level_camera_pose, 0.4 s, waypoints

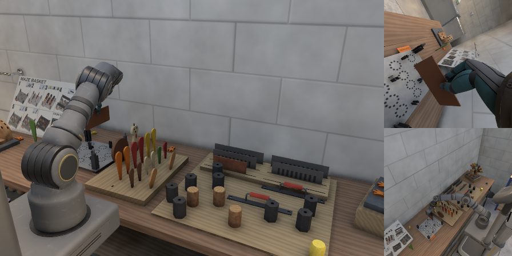R -404 444 1272, 1 96 26, -93 -9 36, 0, tips 14 33 104, 18 45 105, 4 43 105. Base. Camera 657, 0 38 93, 100 -1 0
R399611568501596526407491536000t500500500i500500500m500500500 B500500500

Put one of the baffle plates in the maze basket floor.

R399633568500597526406491533000t500510496i499494498m500496498 B500501500
